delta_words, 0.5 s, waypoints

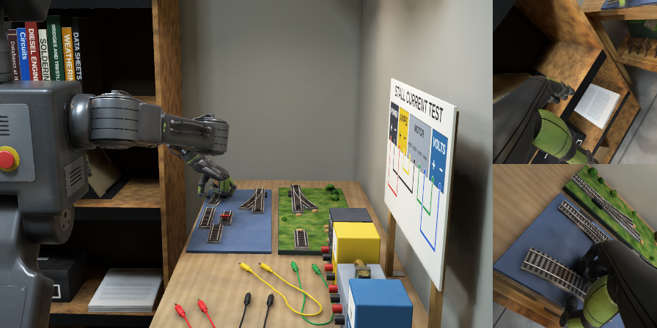R -92 505 1622, 0 100 -1, 100 0 -4, 23, tips 16 20 106, 17 73 107, 6 44 74, -10 40 66, -21 39 60. L -489 400 1508, -1 100 0, -53 -1 -85, 96, tips 15 12 123, 21 -106 124, 4 -106 125, -12 -107 122, -28 -104 102. Base. Camera 509, 0 24 97, 100 0 0

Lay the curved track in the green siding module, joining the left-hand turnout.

R down 1 close 7t501503501i500494500m500500501r499500500l500500500 L right 0 tipaway 0t500500500i500500500m500500500r500500500l500500500 B500500500
